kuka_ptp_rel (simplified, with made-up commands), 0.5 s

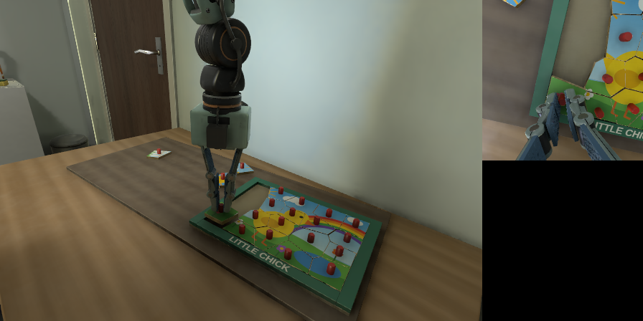R joints 10 43 -1 115 3 22 -51, 458 -85 783, 1 0 -100, 61 -79 0, 11. Torso joints 359. Base. Camera 168 -403 1061, 67 62 -41, 69 -72 4

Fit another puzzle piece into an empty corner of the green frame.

PTP_REL {A1 0.55, A2 0.89, A3 0.50, A4 -0.81, A5 -0.15, A6 0.55, A7 -0.59}
GRIP(0.0)
